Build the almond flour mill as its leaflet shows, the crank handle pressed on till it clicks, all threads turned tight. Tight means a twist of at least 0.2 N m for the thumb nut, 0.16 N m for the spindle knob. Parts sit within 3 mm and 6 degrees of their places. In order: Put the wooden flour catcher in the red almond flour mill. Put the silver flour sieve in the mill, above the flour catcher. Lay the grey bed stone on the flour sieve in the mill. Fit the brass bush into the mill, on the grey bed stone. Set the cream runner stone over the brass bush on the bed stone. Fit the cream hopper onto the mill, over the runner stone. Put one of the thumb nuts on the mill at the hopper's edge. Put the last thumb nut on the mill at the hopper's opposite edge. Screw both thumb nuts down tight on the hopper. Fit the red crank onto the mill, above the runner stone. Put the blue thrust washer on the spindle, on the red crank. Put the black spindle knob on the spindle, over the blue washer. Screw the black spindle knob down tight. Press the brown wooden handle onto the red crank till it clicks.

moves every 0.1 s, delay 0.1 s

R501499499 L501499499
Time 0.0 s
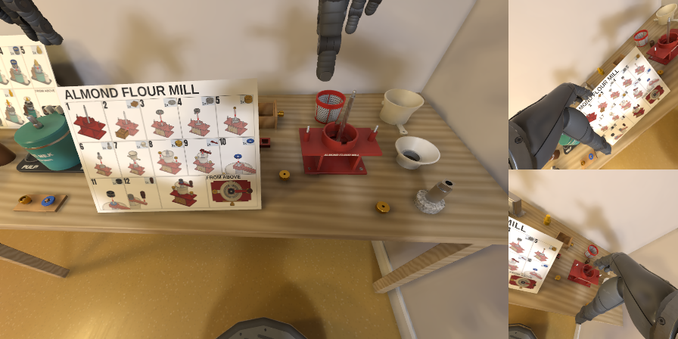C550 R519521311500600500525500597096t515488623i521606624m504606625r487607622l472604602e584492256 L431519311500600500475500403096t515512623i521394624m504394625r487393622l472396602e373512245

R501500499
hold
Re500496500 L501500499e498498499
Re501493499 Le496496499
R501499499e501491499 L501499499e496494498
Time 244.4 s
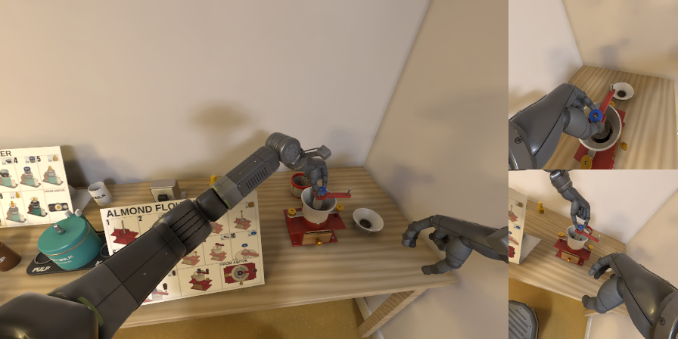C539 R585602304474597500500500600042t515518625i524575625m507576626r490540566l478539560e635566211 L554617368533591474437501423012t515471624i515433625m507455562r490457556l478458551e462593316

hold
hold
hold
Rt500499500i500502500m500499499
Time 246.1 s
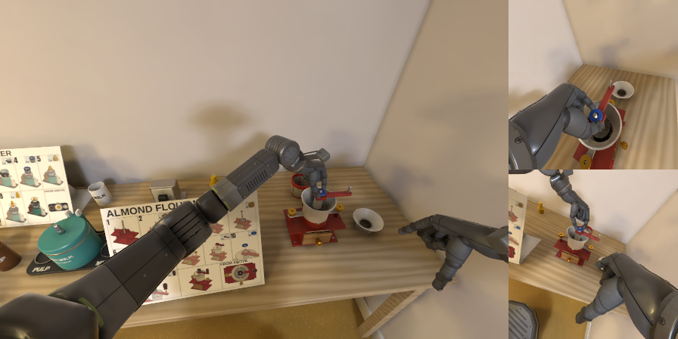C539 R585601304474597500500500600068t515491624i515603625m506544575r490540566l478539560e635566211 L554618368533591474437500423012t516471624i515432625m507455562r490457556l478458551e462594316

Rt500512500i500491499 Lt500502500i500499500
Rt500513500i500490500 L499500499t499502500i500498500
Rt500513500i500488500 Lt499503500i500498500
Rt500505500i500488500 Lt499513500i500491500m500501504r500502503l500501503
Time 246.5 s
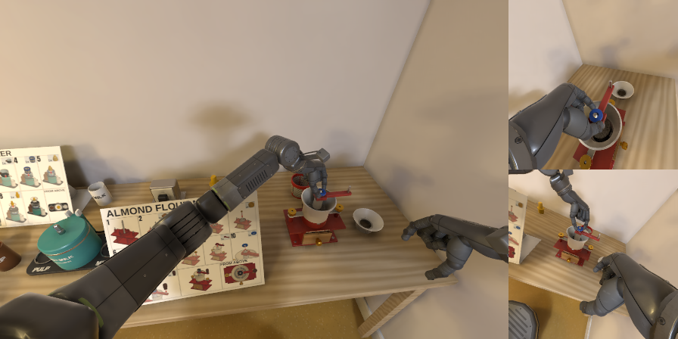C539 R585601304474597500500500600042t515509624i515588625m506544575r490540566l478539560e635566211 L554618368533591474437500423015t517472624i515430625m507455562r490457556l478458551e462594315

Rt500502500i500496500 Lt498517500i500490500m500502507r500503504
Rt500502500i500496500 Lt498516499i500493500m500501508r500502506l501502506
Lt499505500i500498500m500500506
Rt500503499i500495499l501500500 Lt500499500m500500505r500501503l500500503
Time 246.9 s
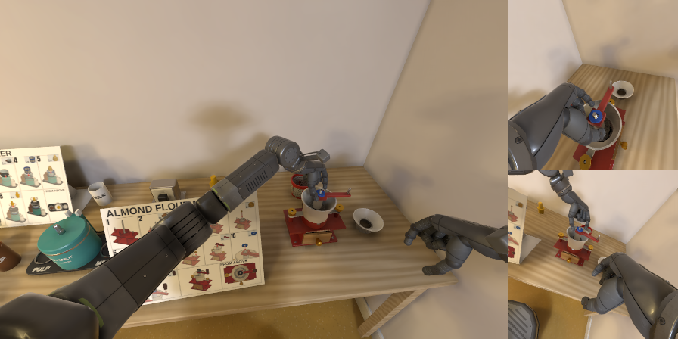C539 R585601304474597500500500600030t515516624i515578626m506544575r490540566l478539560e635566211 L554619368533591474437500423034t515488624i515420625m507457569r490460561l478460555e462594315

Rt501514497i501485497m500500497r500500498l501500498 Lr500500502l500500502
Rt500504500i500496500m500500499r500500499l501500500 Lt500498500r500500502l500500502
Rt500497501i499504501m500500501r500500501 Lr500500502
Rr500500501l500500501 Lt500499500r500500502
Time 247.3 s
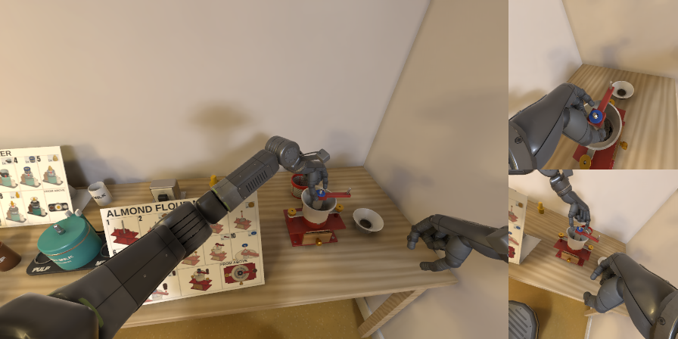C539 R585601304474597500500500600015t515526623i516567624m506544573r490540565l479539558e635566211 L554619368533591474437500423033t515487624i515420625m506457574r490460564l478461558e462594315

hold
Rt500498500 L498495500
L497490501
L491484506
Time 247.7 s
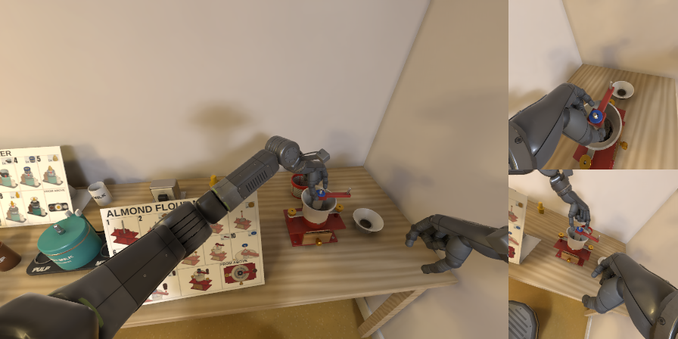C539 R585601304474597500500500600026t515519624i515575625m506544575r490540566l479539559e635566211 L554618368533591474437500423032t515486624i515420625m506457574r490460566l478461559e462594315

L481481513
L467480516500499500500
L455480510500496500500
L445479502500493500500
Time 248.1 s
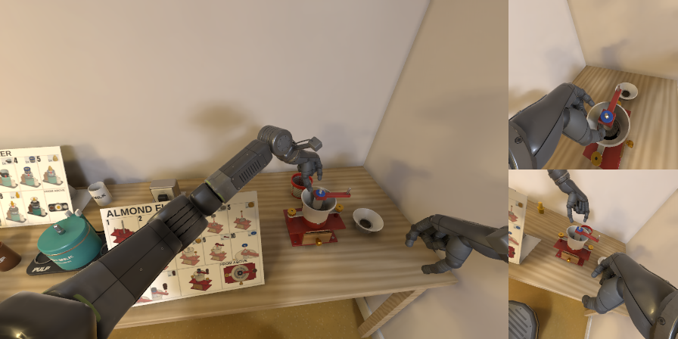C539 R585601304474597500500500600026t515518624i515575625m506544575r490540566l479539559e635566211 L547611372533591474437501422032t515486624i515420625m506457574r490460566l478461559e458591318

L438479496500491500500e448506497
L435477493500490500500
L436478492499490500500
L436478492499490500500
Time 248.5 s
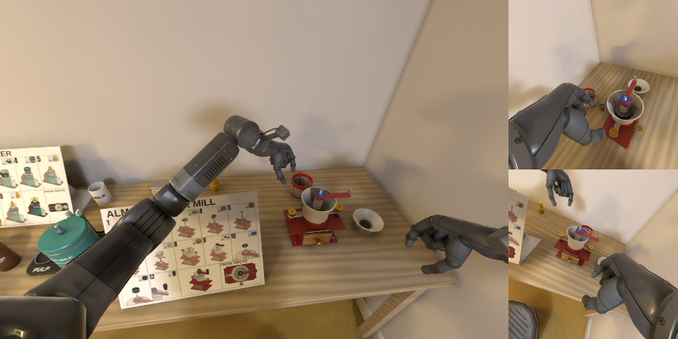C539 R585602304474597500500500600026t515518624i515575625m506544575r490540566l479539559e635566211 L524603373536591479447501415032t515486624i515420625m506457574r490460566l478461559e439593317

L436479493499490500500
L435479493499490500500
L435478493499490500500
L438478493499490500500
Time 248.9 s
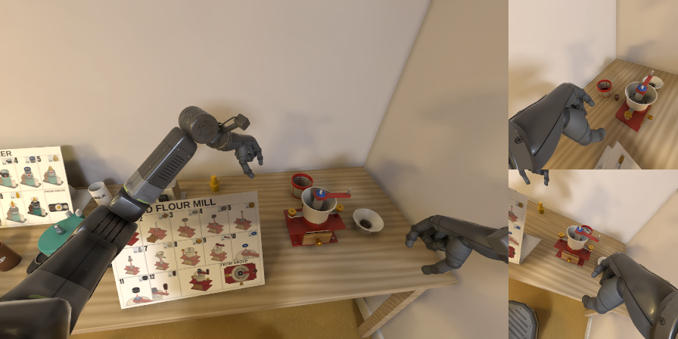C539 R585602304474597500500500600026t515518624i515575625m506544575r490540566l479539559e635566211 L499595370539591484460501409032t515486624i515420625m506457574r490460566l478461559e419593312

L441480493499490500500
L452484494500492500500
L467489496500495500500
L482493498
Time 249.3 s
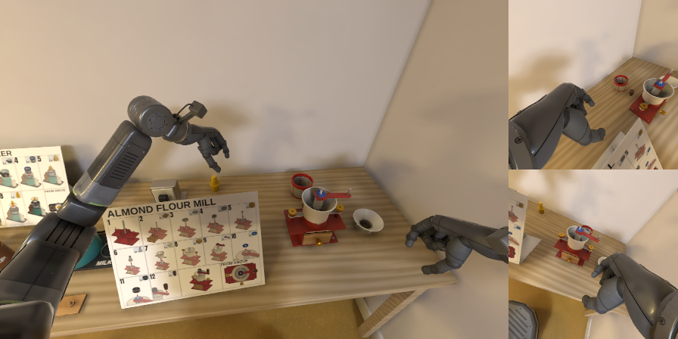C539 R585602304474597500500500600026t515518624i515575625m506544575r490540566l479539559e636566211 L476587368541591489472500404032t515486624i515420625m506457574r490460566l478461559e404590306

L493497499499499500500
hold
hold
L500499500
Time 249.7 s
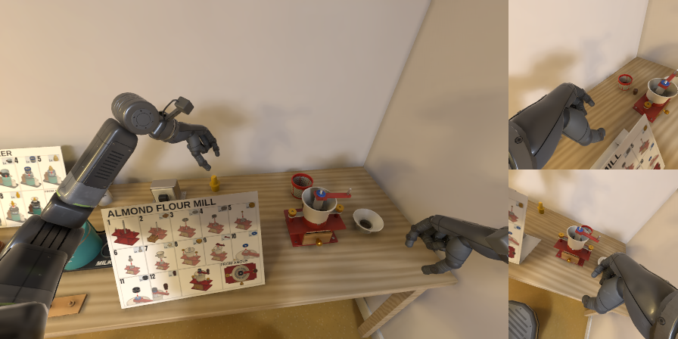C539 R585602304474597500500500600026t515518624i515575625m506544575r490540566l479539559e636566211 L471586368541590489475500403032t515486624i515420625m506457574r490460566l478461559e401589304

hold
hold
hold
L500500500
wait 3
L500499499 B502503504
B507511516
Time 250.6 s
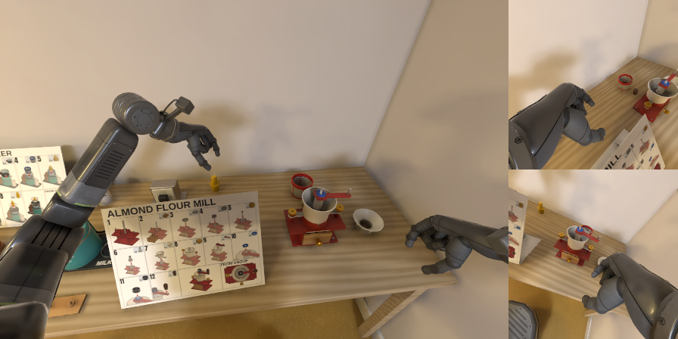C539 R585602304474597500500500600026t515518624i515575625m506544575r490540566l479539559e636566211 L471586368541590489475500403032t515486624i515420625m506457574r490460566l478461559e401589304

B513523533
B519535550
B524544562
B526549569
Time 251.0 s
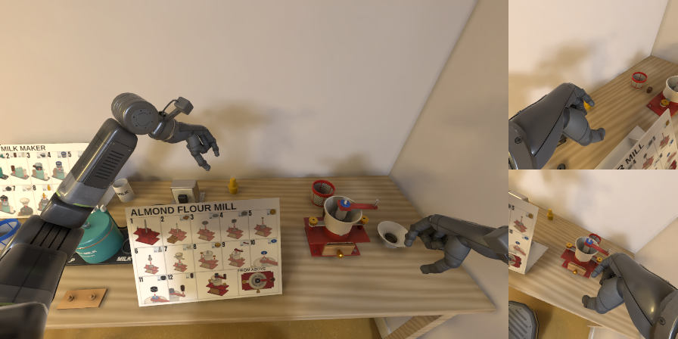C539 R584602305474597500500500600026t515518624i515575625m506544575r490540566l479539559e635566208 L470585369541591489475500403032t515486624i515420625m506457574r490460566l478461559e402589306

B526549570
B524546566
B521539556
B516529541
